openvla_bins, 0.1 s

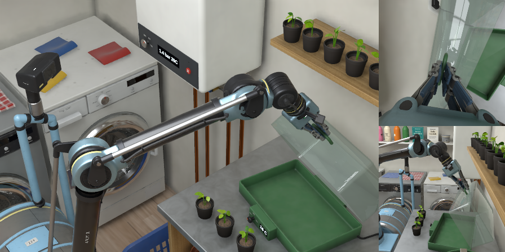R 387 13 1878, 57 43 70, -69 72 11, 9. Camera 1533, -2 -78 -63

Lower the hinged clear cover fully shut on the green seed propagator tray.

121 132 127 130 129 126 16
